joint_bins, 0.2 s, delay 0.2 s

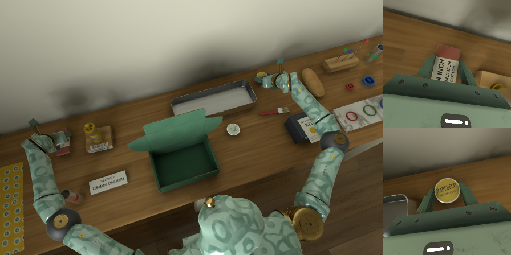R joints 116 55 -98 66 -108 52 -1, 775 -455 44, 72 1 -69, 3 -100 1, 58. L joints 123 48 -112 42 -86 65 -28, 761 517 41, 57 -2 -82, -1 -100 2, 57. Torso joints 149. Base. Camera 204 109 962, 41 -14 -90, -31 -95 0

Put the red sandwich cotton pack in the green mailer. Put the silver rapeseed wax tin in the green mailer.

138 127 129 126 127 141 121 130 156 156 121 192 101 138 158 128 128 128 128 128
